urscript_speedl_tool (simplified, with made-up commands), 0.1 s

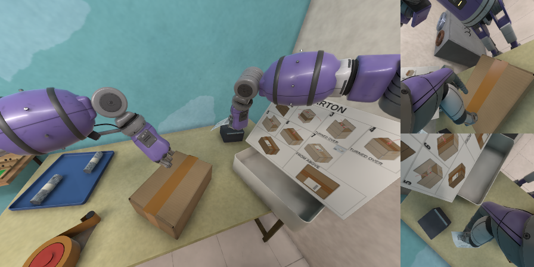R 135 304 503, -26 53 81, 32 83 -45, 0, tips 15 40 124, 18 51 125, 6 45 63, -10 43 56. L -125 336 307, 9 89 44, -76 -22 61, 32, tips 15 -14 124, 15 -78 125, 6 -44 74, -10 -40 66. Base. Camera 546, 0 60 80, 100 0 0

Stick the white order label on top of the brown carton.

right: speedl(in_tool([-0.151, -0.042, -0.091, 0.09, -0.97, -0.77]), a=5)
right: rq_move(255)
right: set_thumb([0.000, 0.000, 0.000])
right: set_index([0.000, 0.000, 0.000])
right: set_middle([0.000, 0.000, 0.000])
right: set_ring([0.000, 0.000, 0.000])
left: speedl(in_tool([-0.005, -0.073, 0.021, 0.11, -0.11, 0.95]), a=5)
left: rq_move(186)
left: set_thumb([0.000, -0.010, 0.000])
left: set_index([0.000, 0.017, 0.000])
left: set_middle([0.000, 0.000, 0.000])
left: set_ring([0.000, 0.000, 0.000])
set_base([0.000, 0.000, 0.00])
